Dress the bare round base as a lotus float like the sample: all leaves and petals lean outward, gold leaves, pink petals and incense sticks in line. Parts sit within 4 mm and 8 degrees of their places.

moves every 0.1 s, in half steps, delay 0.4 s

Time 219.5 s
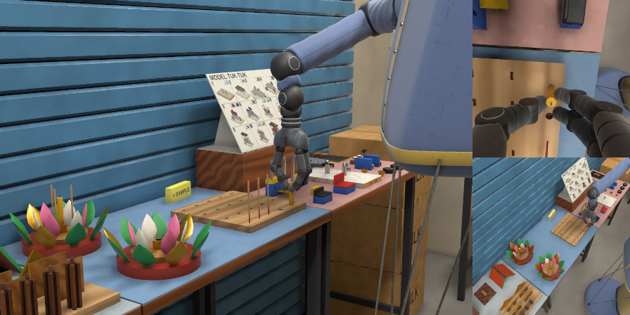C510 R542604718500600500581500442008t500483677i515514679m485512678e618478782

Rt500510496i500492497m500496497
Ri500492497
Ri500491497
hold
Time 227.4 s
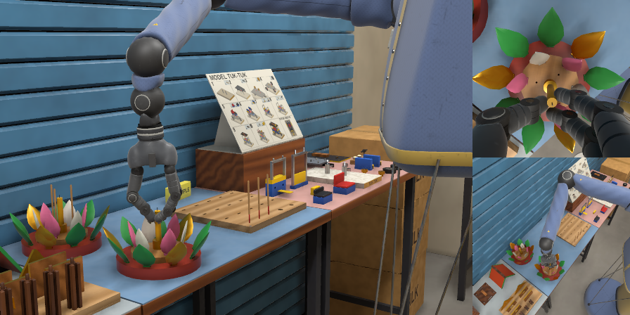C510 R455594603504600503599495511001t500485676i515514678m485503675e485460690

Rt500492501i500508500m500516502
Rm500514502
hold
hold
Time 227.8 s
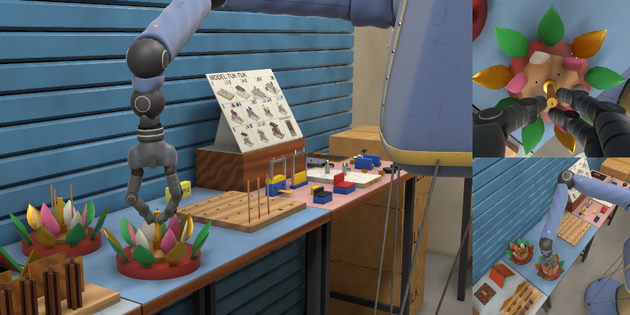C510 R455595603504600503599495511007t500482676i515517678m485507675e485460690

R502498500
R502496502m500501500
hold
hold
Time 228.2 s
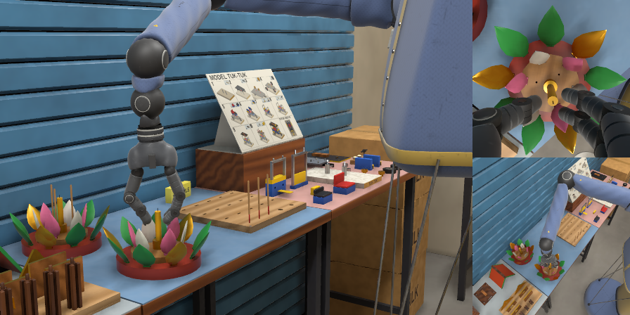C510 R455595603504600503599495511027t500475677i515524678m485523678e485460690

hold
R502484498
R502470498
R502452498
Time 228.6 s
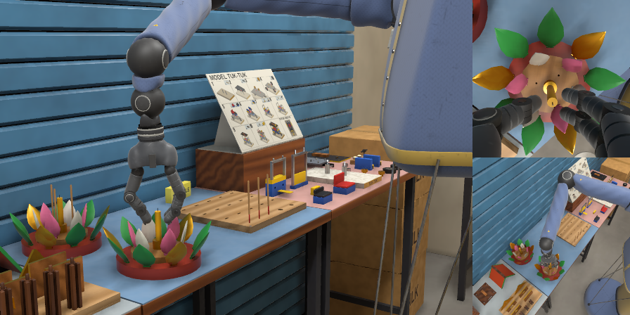C510 R455595604504600503599496511028t500475677i515524678m485524678e485460691

R504444502t500499500m500501500
R516442516500510500500
R530450538500524500500e527472552
R553470567502542502500
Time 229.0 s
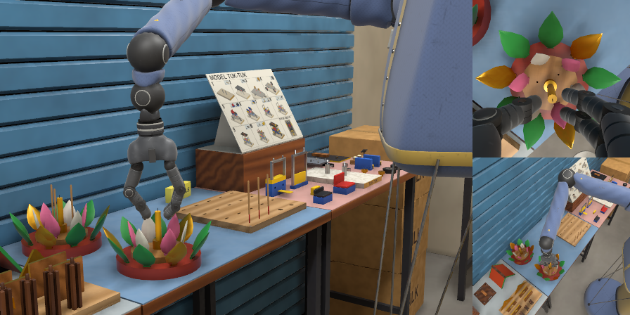C510 R455591603504600503599496511028t500475677i515524678m485524678e486458691

R571486589502554502500
R581496601502562502500
R581498603500564502500e569512615
R581500601500564502500e575508609
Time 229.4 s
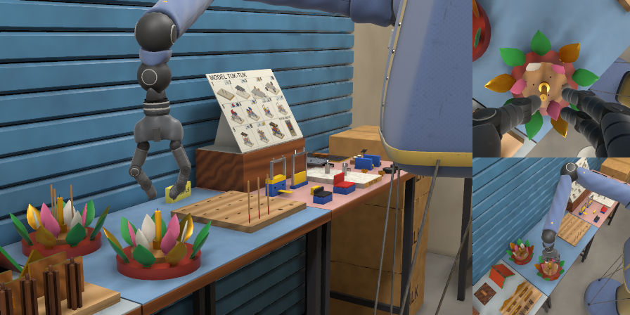C510 R459580609503600502600497499029t500474677i515524678m485525678e489451698

R581502599502562500500
R581504601502564500500
R581506603500564500500
R581508603500564502500e611522607
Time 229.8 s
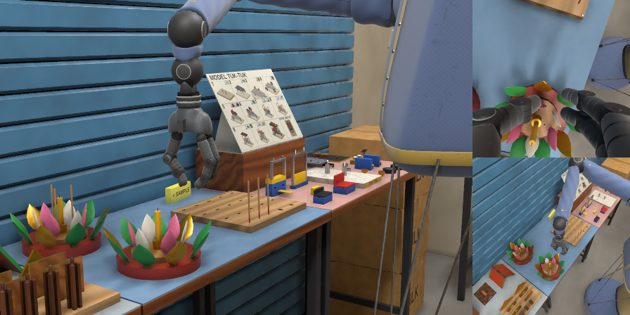C510 R476579631502600501589499455029t500474677i515524678m485525678e502452721

R579510599500560502500e615518597
R571510585500554500500e607520581
R557512567500544500500e593522565
R537524542502528500500
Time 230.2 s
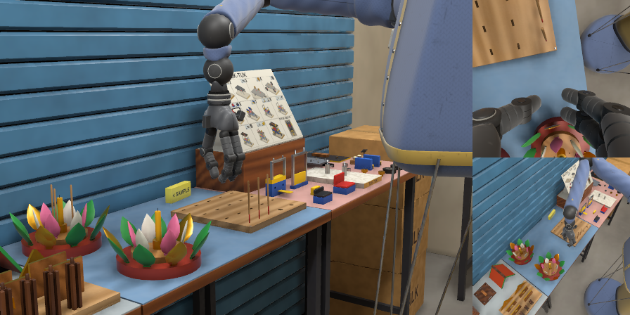C510 R495581656500600500554500416029t500474677i515524678m485525678e528457749

R518538520502514498500
R506540504
R500534500
R502520498
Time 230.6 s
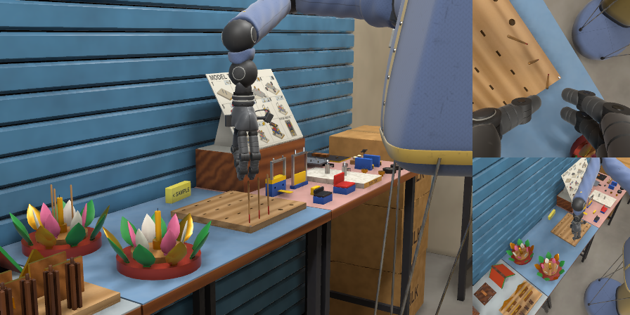C510 R507584670499600499526500403029t500474677i515524678m485525678e544459761

hold
hold
hold
R498498496t500505500i500496500m500496500
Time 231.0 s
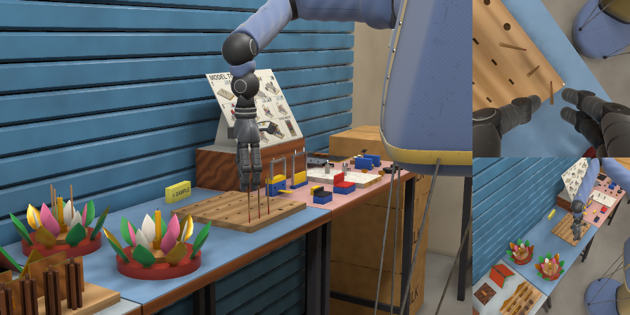C510 R508592672501600500522500402029t500474677i515524678m485525678e546466763

R496498496i500495500m500490500
Rt500505500i500495500m500496500
Rt500505500i500495500m500495500
R502496496t500505500i500495500m500495500
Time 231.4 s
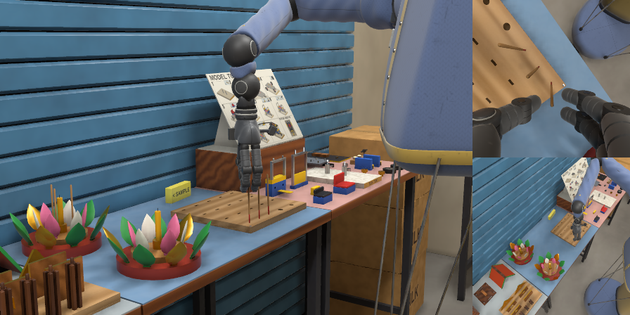C510 R508592672500600500522500402029t500474677i515524678m485525678e546466763

Rt500505500i500495500m500495500
Rt500505500i500495500m500495500
R502498498t500505500i500495500m500495500
Rt500505500i500495500m500495500
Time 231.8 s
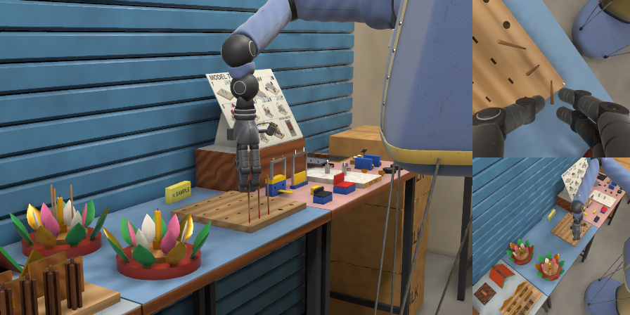C510 R507592672500600500522500403016t500480677i515519678m485518678e545466763

Rt500505500i500494500m500495500
Rt500505500i500494500m500495500
Rt500503499i500497499m500498499
R502498498500500502500t500503498m500499499
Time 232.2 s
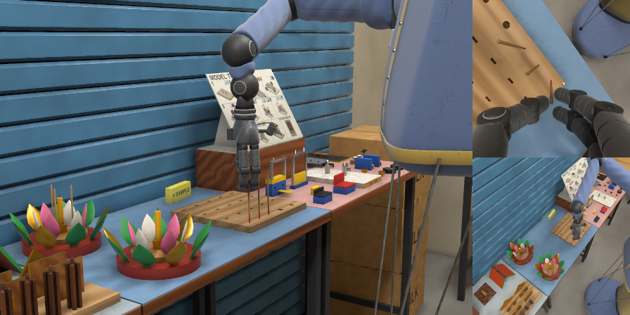C510 R507592672500600500522500403004t500486677i515513678m485512678e545466763

R504498500498500504500t500504498i500496498m500498499
R508496500498500504500
R506496500498500504500
hold
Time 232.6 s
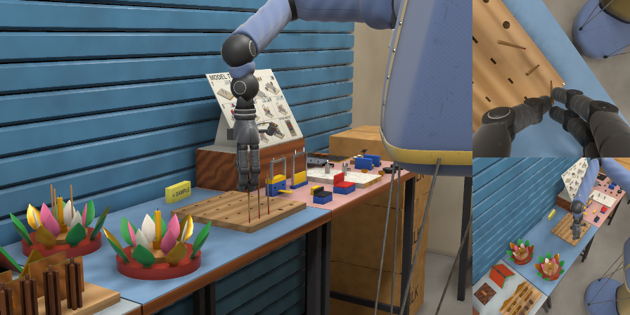C510 R507592672500600500522500403000t500490677i515509679m485508678e545466763

hold
hold
R502488496
R502480498
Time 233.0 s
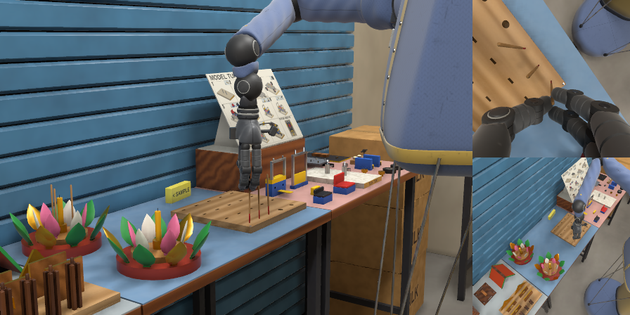C510 R508592672498600499522499403000t500491676i515509678m485506677e548466764

R502472498
R500468494e506480500
R490458480500496500500
R476452460500492498500
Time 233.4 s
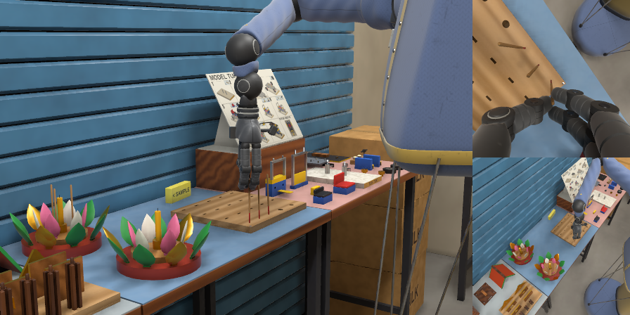C510 R508590672497600499522499403000t500491676i515509678m485506677e549466765

R453462429500484496500
R437478403500476496500e393478423
R429486389500474498500e387480411
R427484387500474498500e395484409
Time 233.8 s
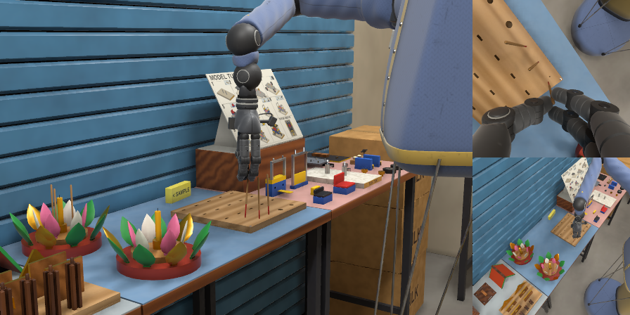C510 R507584670497600498524499403000t500491676i515509678m485506677e548462764

R429484389498474498500e407488407
R429482389498472498500
R429486389498472498500
R427490387496474498500e427502405
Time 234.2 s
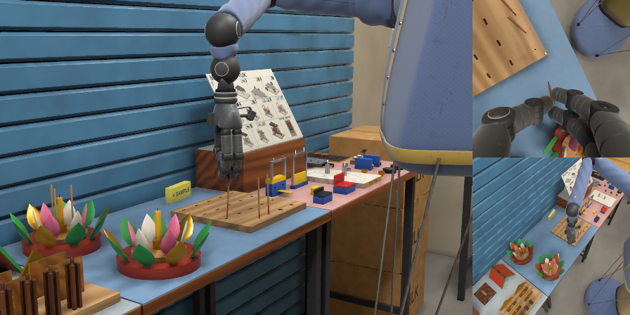C510 R490579647501600498542498409000t500491676i515509678m485506677e521455743

R427498389496474498500e433500403
R427500391496474500500
R433506397498476500500
R443510411498478500500
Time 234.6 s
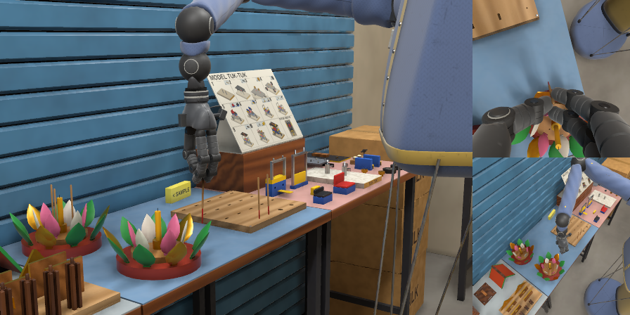C510 R477577627503600498557496418000t500491676i515509678m485506677e506453727

R463518438498486500500
R480522466498492502500e484516468
R494516488
hold
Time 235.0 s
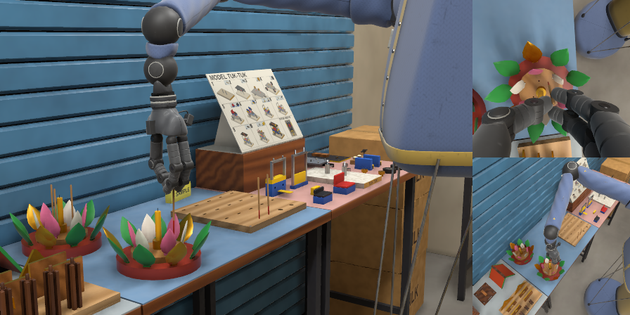C510 R461578604506600497571493430000t500491676i515509678m485506677e492454704

R502498498
hold
hold
hold
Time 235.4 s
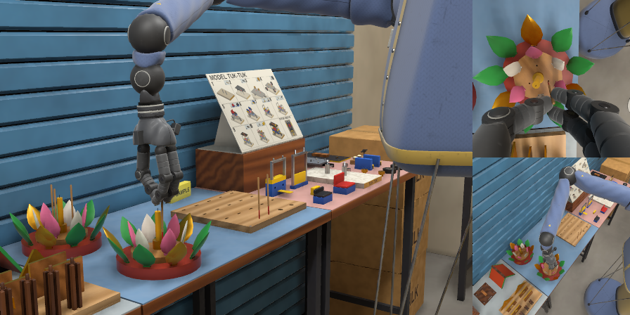C510 R457582598506600496575493434000t500491676i515509678m485506677e487456695

R502500498500500498500
R502504498500500496500
R500506498
R500506498
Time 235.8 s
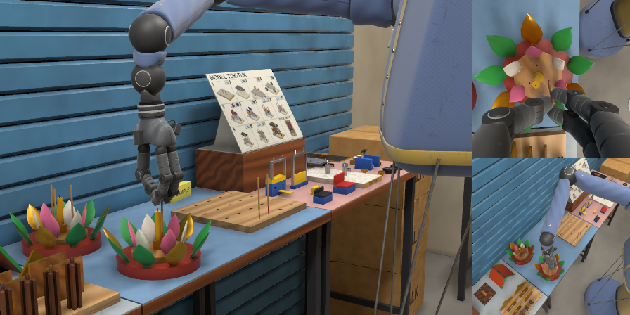C510 R456582598506600496575493434000t500491676i515509678m485506677e487456695

R502502498502500500500
hold
hold
R504500498
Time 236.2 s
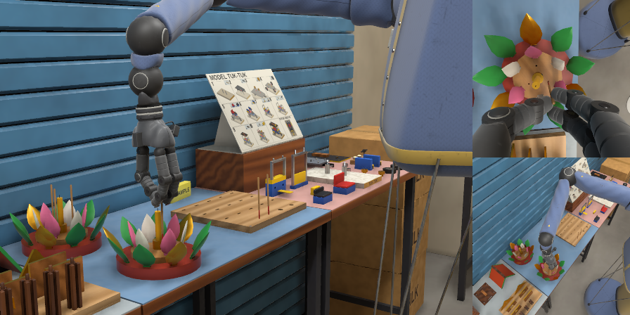C510 R456583598508600496575492434000t500491676i515509678m485506677e487457695

R504504498
hold
hold
Rt500502500i500495498
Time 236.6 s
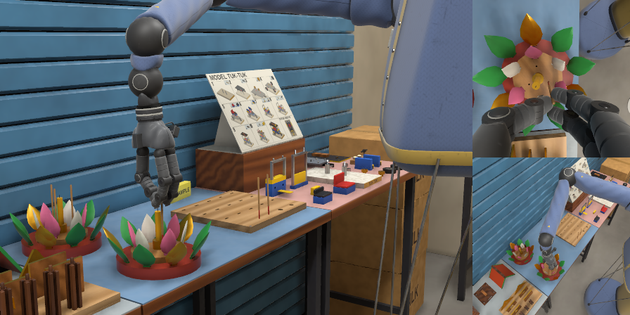C510 R456583598508600497575492434000t500491676i515509678m485506677e487458694

hold
hold
R502504498
R500512498500500502500
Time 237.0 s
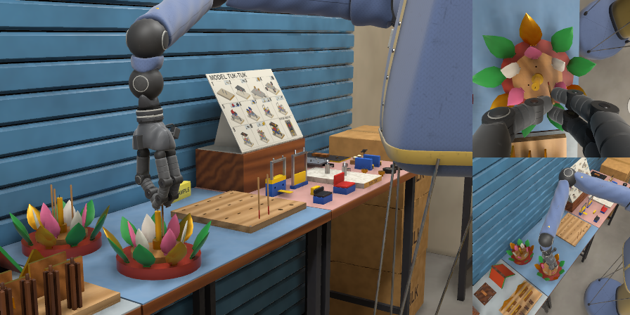C510 R457584598508600497575492434000t500491676i515509678m485506677e487458694

R498514498
R498510496500500502500t500502499i500496499
R500506496500500502500t500501500i500499500
Rt500499500i500501500m500501500
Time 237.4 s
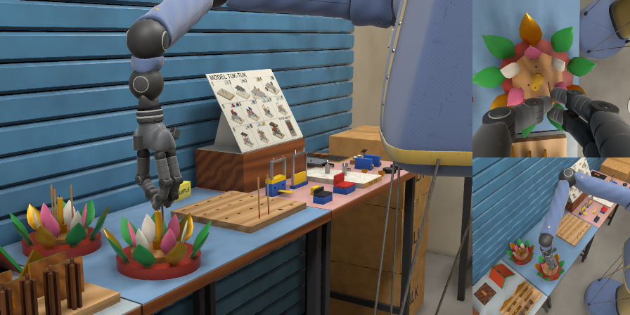C510 R456585598507600497575492434000t500491677i515509678m485506677e486459694

Rt500497500i500502500m500503500
Rt500496500i500504500m500504500
Rt500495500i500505500m500505500
Rt500490500i500509500m500510501
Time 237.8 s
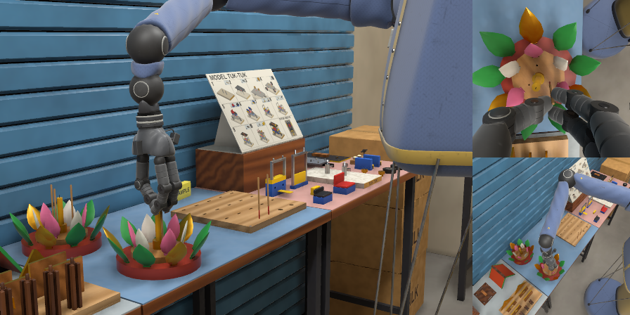C510 R456587598506600497575493434000t500491677i515509679m485506677e486460694

Rm500509501
R502496498
hold
Rm500502500
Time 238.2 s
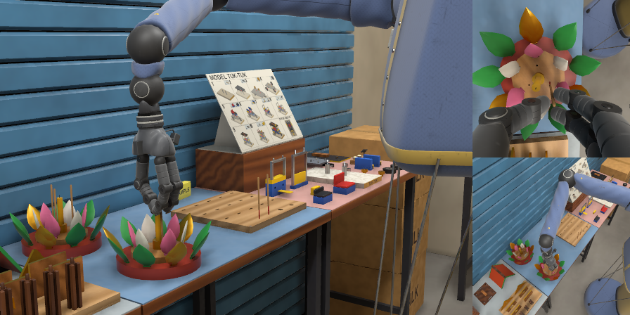C510 R456587598506600497575493434004t500486677i515513679m485511677e486460694

Rm500501500
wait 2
R502488498
R502474498
R502458498
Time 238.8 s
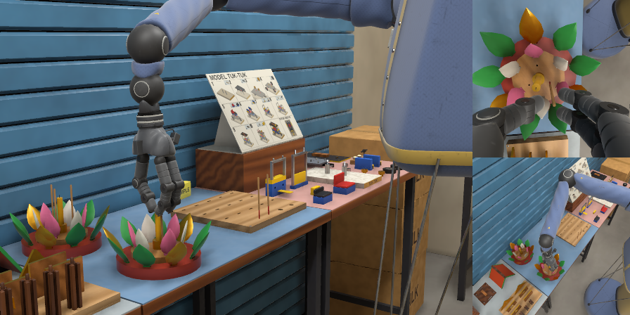C510 R456587598506600497575493434019t500479677i515520679m485519678e486460694

R504448502t500497500i500503500m500504500e508468508
R518446520500506500500t500495500i500505500m500506500e518464528
R535450546502512500500
R555468575502520500500
R569486597502524500500
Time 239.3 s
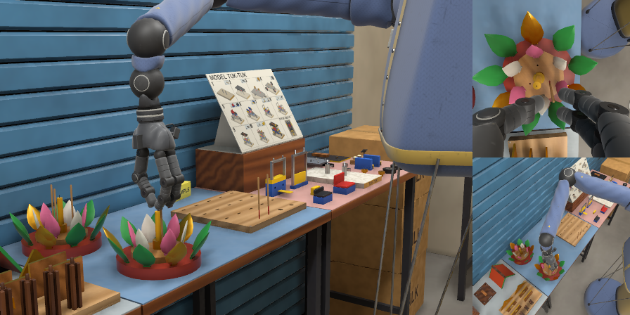C510 R456581598506600496575493434019t500479677i515520679m485519678e487455695

R575500605504526500500e559506605
R577506605504526500500e565502603
R575512601504528500500
R575514601504528500500
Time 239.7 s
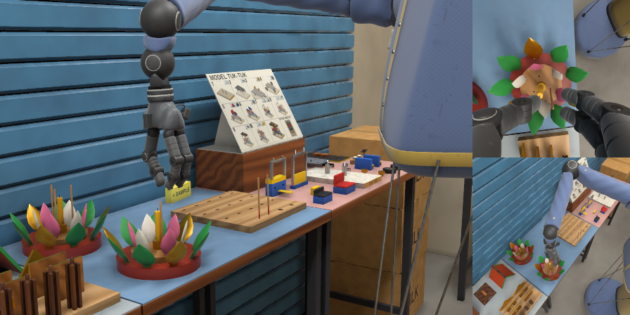C510 R463573607505600497569494428028t500474677i515524679m485525678e493451706

R575518603504526500500e581520597
R575520605502526500500e591520595
R575518603502526500500e601522599
R575516603504526502500e605524593
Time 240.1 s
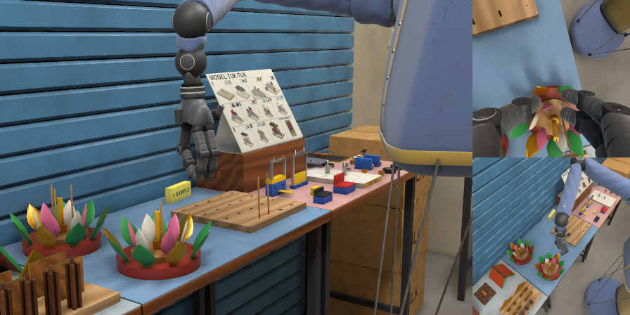C510 R481575633503600498552496414029t500474677i515525679m485525678e512453733

R575514603504526502500e613522587
R575514601502526500500e625524584
R569512593502524500500e627524578
R559512581502522502500e615522561
